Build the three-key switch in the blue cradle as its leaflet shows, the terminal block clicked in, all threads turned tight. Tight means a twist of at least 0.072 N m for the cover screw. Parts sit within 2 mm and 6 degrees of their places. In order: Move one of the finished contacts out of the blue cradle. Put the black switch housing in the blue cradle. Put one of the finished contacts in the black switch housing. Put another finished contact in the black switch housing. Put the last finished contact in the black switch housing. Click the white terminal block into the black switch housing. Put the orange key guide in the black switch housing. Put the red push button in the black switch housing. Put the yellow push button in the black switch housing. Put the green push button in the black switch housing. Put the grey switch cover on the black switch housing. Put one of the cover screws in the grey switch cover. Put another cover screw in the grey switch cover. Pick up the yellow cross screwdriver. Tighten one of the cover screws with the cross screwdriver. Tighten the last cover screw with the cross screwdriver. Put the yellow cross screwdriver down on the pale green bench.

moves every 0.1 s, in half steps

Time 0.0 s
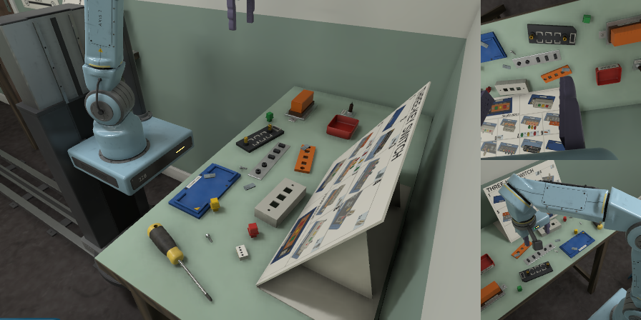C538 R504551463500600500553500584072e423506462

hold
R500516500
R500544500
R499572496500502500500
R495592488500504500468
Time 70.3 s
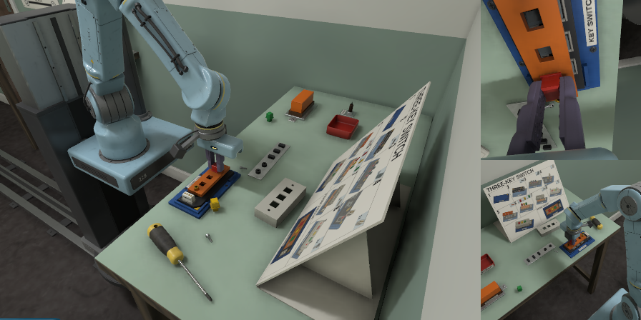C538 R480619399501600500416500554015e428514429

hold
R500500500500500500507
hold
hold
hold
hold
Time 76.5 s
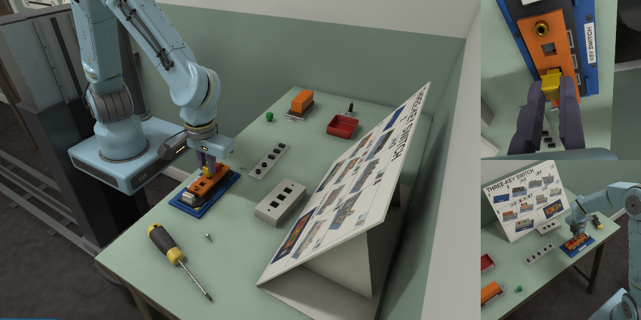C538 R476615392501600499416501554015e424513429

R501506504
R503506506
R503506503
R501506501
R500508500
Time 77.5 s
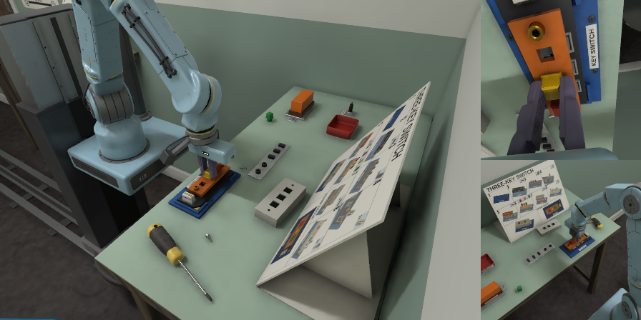C538 R477619393501600499416502554015e426514427

R500504500
hold
hold
R500500500500498500510
R500500500500498500507
hold
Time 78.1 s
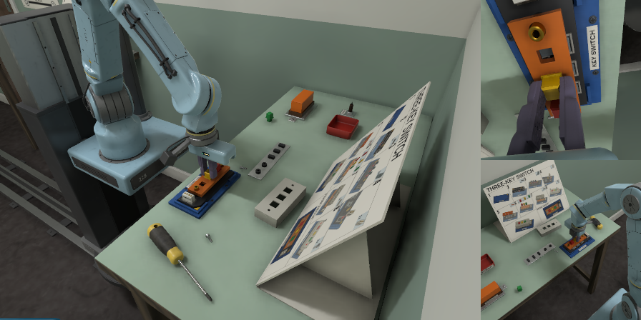C538 R477619393502600499415502553015e426514427

hold
hold
hold
hold
R499500501
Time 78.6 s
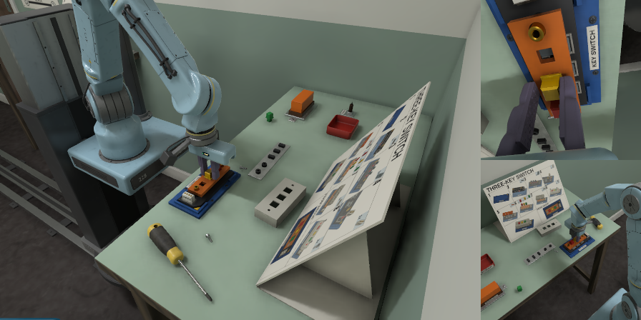C538 R477619393502600499415502553022e426514427

R499496501
R499480501
R503468506500502500500
R516474529500504500500
R531488555500506500505
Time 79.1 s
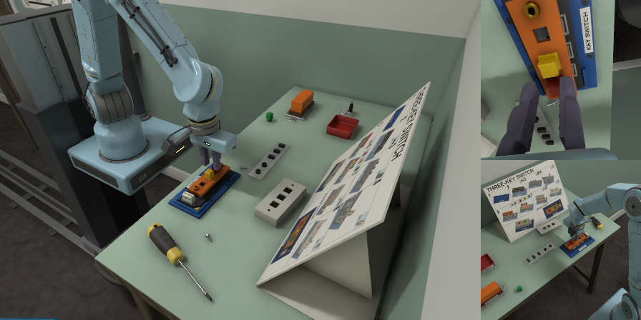C538 R479614397502600499416502555022e424512431

R543496580501508501500
R547498593501510501500
R551498597500510500500
R551498597500510500500
R549500596500512500500
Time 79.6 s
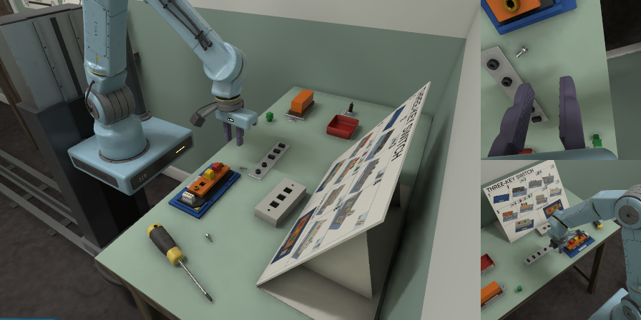C538 R492614422501600499422501563027e430511439

R549500596500512500500
R551500597501510501500
R551502597501510501500
R552504596500510500500
R551502594501510499500
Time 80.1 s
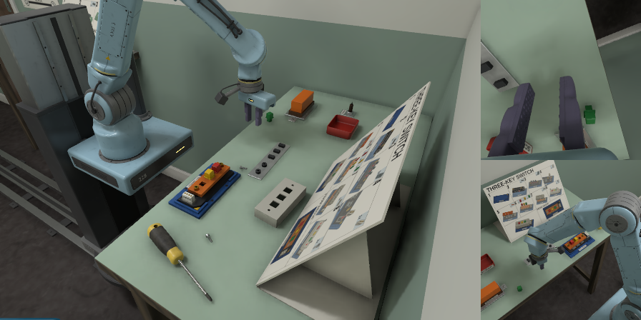C538 R505614449500600499429501570027e440513447

R552504599501510499500
R548506594500510500500
R543506583500510500500
R535508565500508500500
R525516548501506499500
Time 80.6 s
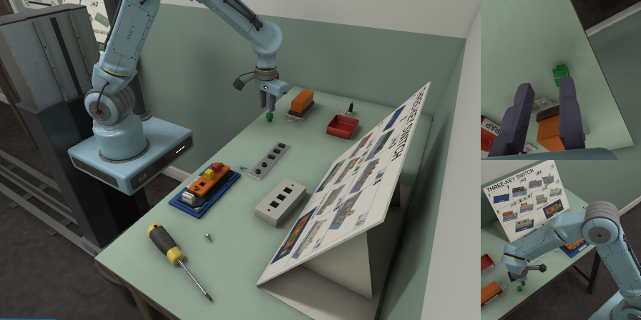C538 R516615469500600499435501576027e451518455

R516520529
R506514513
hold
R500500500
hold
R500502500
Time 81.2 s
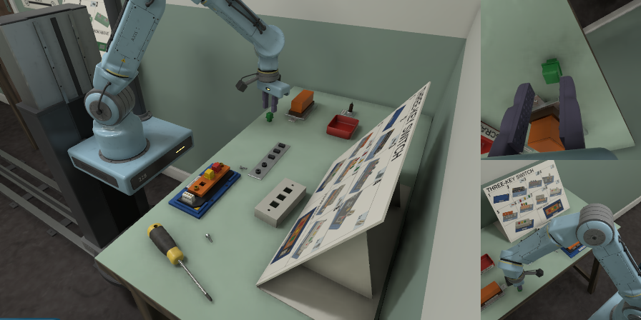C538 R518618473501600500436501577027e454520457

R504514502
R506526503501502501500
R506528503
R503522500
R501514499
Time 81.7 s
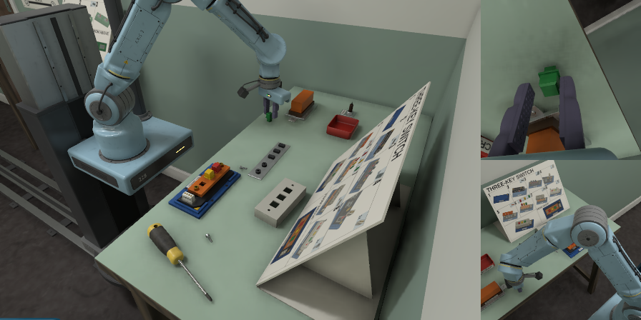C538 R519624474500600500437500577027e458523456

R500508497
R500504497
hold
R500500500500500500486
hold
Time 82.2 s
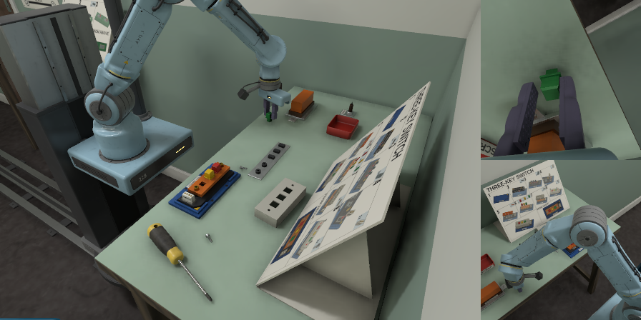C538 R519625473500600500437500577018e458523456

hold
hold
R500500500500500500496
hold
hold
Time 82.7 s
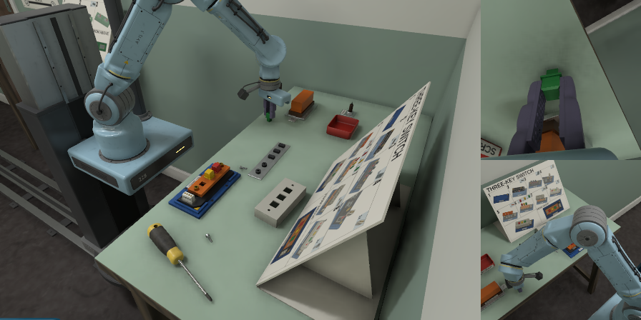C538 R519625474500600500437500577015e458523456

R500482500
R500462500
R497444494
R494436484500498500500
R482430462500496500500
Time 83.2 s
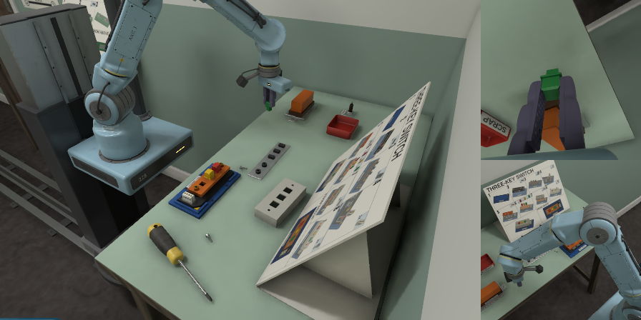C538 R518612471500600500436500577015e452519456

R469432442499494501500
R460446426499492501500
R454462417500490500500
R452472411501490501500
R452480411501492501500
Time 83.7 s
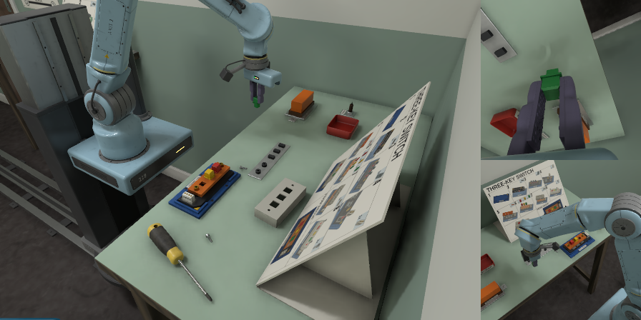C538 R507600450500600500430500571015e436511451

R452486409500492500500
R450490407500490500500
R452494409499490501500
R452496409499490501500
R450498407500490500500
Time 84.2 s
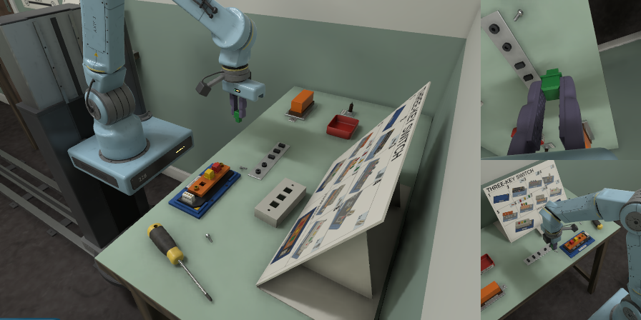C538 R493598425500600500424500564015e426508446

R449502406500490500500
R450506407500490500500
R450510410500490500500
R450516410500490500500
R453522413499492501500
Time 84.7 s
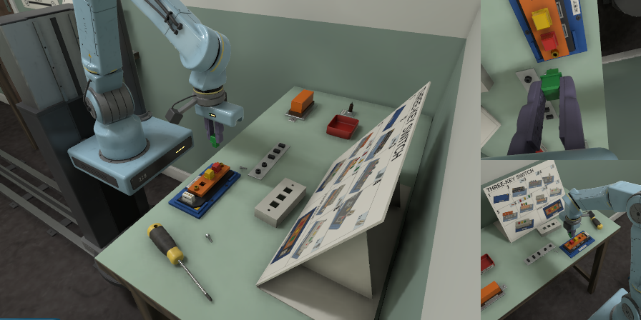C538 R480601400500600500418500557015e422509440

R458532422499492501500
R466542436500492500500
R478544461
R491540484
R499534496e517510489
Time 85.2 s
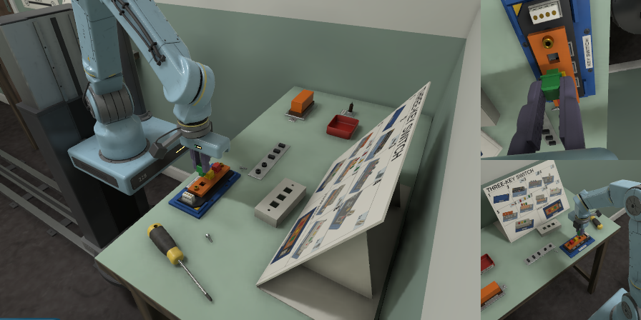C538 R473612388499600500415499553015e424512430

R500530497
R501518501
hold
hold
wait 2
R499502499
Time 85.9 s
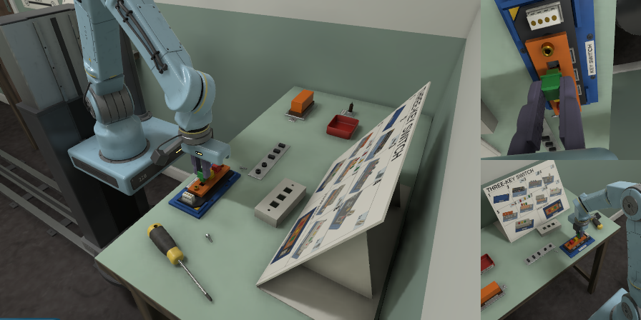C538 R474615388500600500415500553015e426513429

R497506497
R496506496500498500500
R497506497
R499506499
R500508500
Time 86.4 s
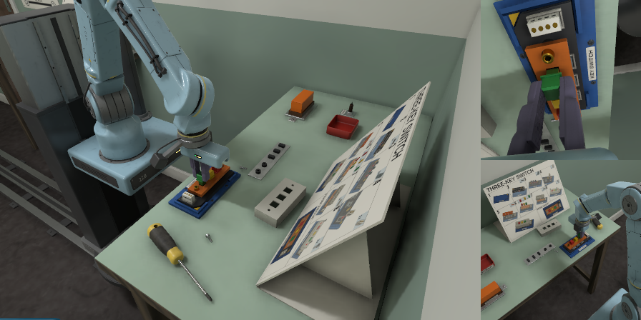C538 R473616387500600500415500553015e426514428

R500508500
R500510500
R500512500
R500512500
hold
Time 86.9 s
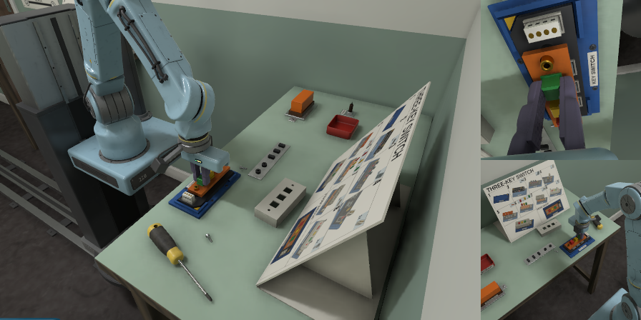C538 R473619387499600500415499553015e427514427

R500502500
hold
hold
R500500500501500499510
R500500500501500499507
hold
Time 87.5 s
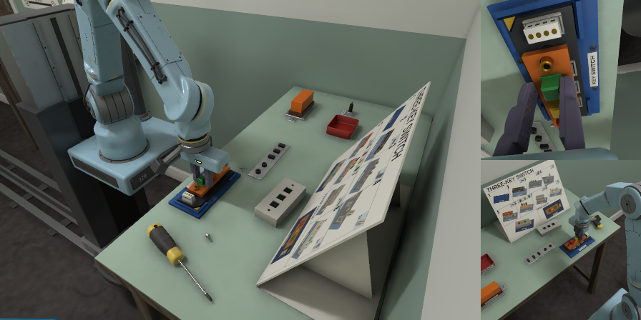C538 R473619387500600501415500553024e427515427

hold
hold
hold
R499488501
R499472501
R517468498499502499500
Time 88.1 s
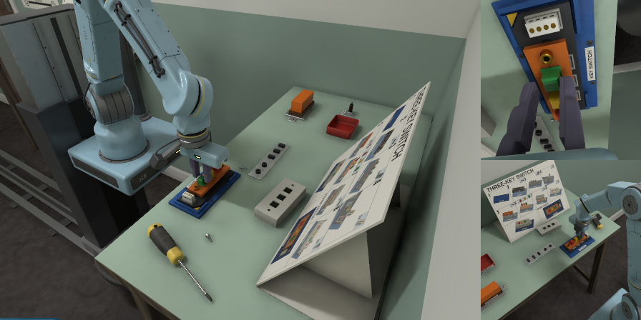C538 R473615387500600500415500553022e426514428

R546482491499504501500
R574494486500506503540
R593500483500508500540
R600502482500510500540
R604504481500510500535
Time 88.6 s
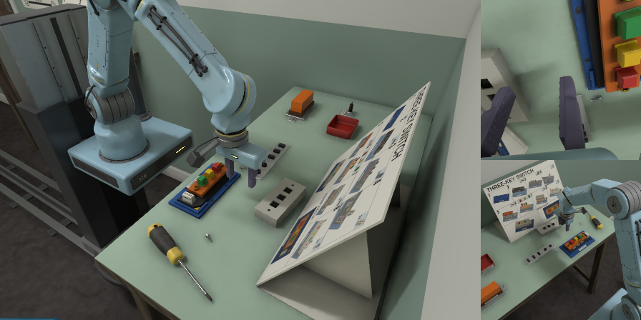C538 R496614383500600500419499559055e437520423

R600508482500508500500
R586514484500506500500
R563522489499506499500
R537528493
R516524496
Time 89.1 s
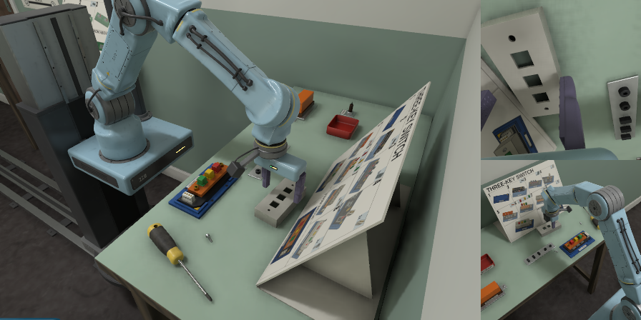C538 R513619380500600500422500563069e451531418

R504512499
R500502500500500500500
hold
hold
R501514504
R504526507
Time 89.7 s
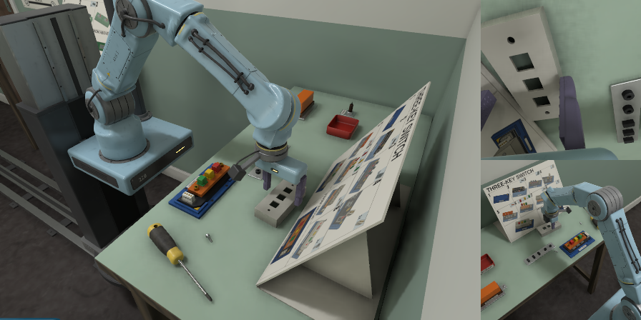C538 R513621380500600500422500563069e452532417

R505528506
R501522501
R501514499
R501508499
R501504499
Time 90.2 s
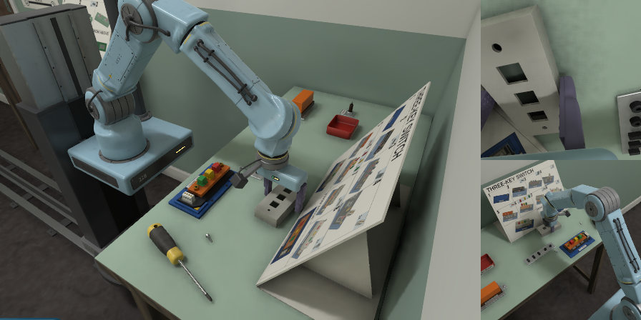C538 R514626381500600500422500563069e454534416

hold
R501500499500500500485
hold
R500500500
hold
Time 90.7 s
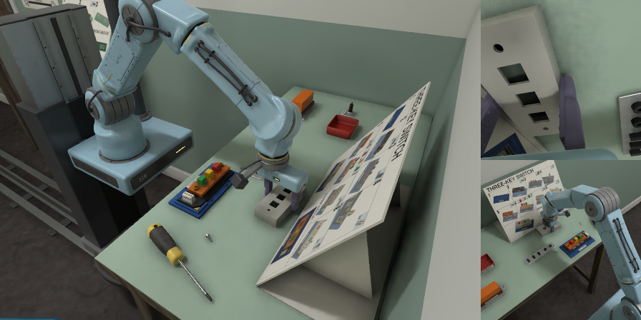C538 R514627380500600500422500563058e454534416

R500500500500500500494
hold
hold
hold
R500482500
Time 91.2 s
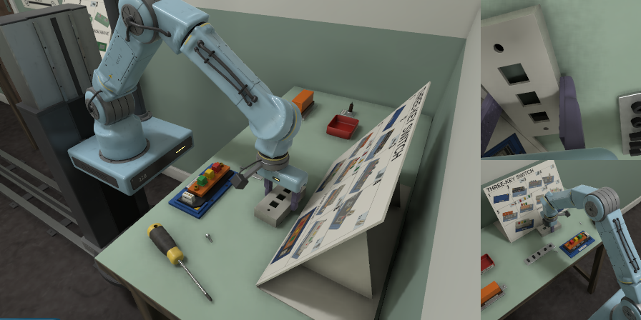C538 R514626380500600500422500563057e454534416

R499464501
R491448502
R483442505500498500500
R461442514500496500500
R439448526501496501500
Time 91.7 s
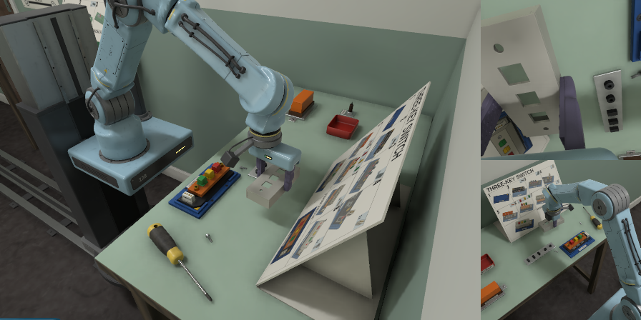C538 R508612383500600500421500561057e448527420

R422462530501494501500
R414478533500492500500
R409490534500492500500
R411496536500494500500
R416504533501494501500
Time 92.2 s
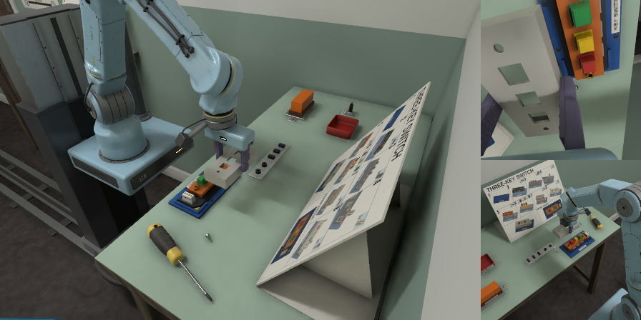C538 R484608392500600500417500556057e430514431

R425512528501494501500
R442518520500496500500
R464520514500498500500
R483524508
R491526502
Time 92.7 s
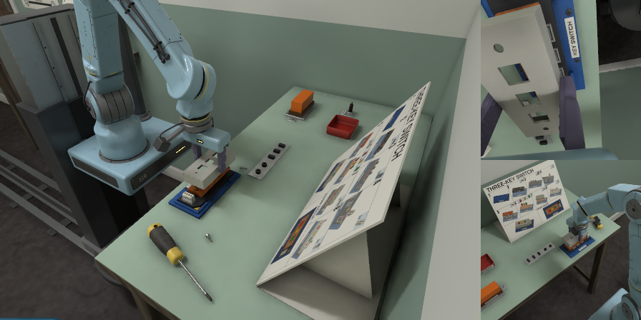C538 R473613396500600500416500554057e424511435

R499516501
hold
R500500500
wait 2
R499502499
R496504498500498500500
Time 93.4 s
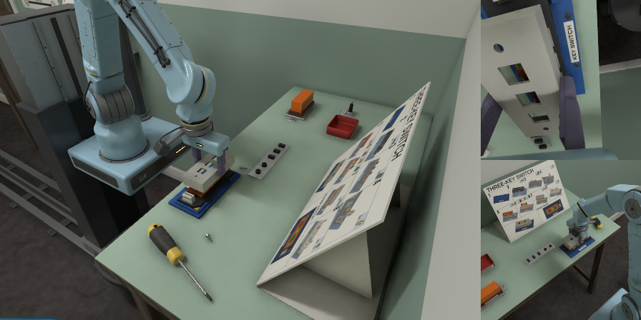C538 R473615396499600500416500554057e424511434

R496506498
R497506500
R499506499
R500506500
R500508500
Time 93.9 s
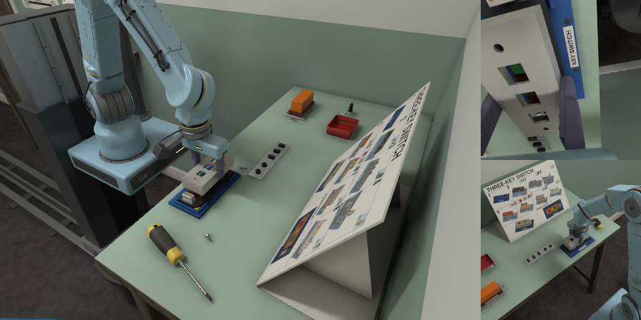C538 R472617396499600500415500553057e425512433

R500510500
R500512500
R500512500
R500510500
R500510500
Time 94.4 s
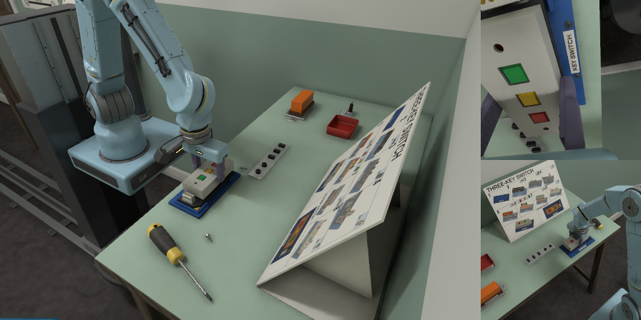C538 R472620396499600500415500553057e426512431

R500510500
R500510500
R500508500
R500506500
hold
hold
